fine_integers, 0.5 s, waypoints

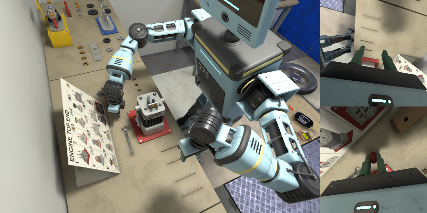R 568 -98 30, 1 1 -100, -50 -87 -1, 18. L 401 330 278, 0 0 -100, 100 1 0, 50. Base. Camera 653 502 920, -30 -51 -81, -91 40 8
56833,-9768,2998,-30268,8102,-62,1774,40064,32977,27835,-22096,-22327,28,5028,0,0,0

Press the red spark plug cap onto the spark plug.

53827,-8156,17806,-30245,8096,4,0,40066,32976,27835,-22097,-22327,27,5028,-3,-2,-1
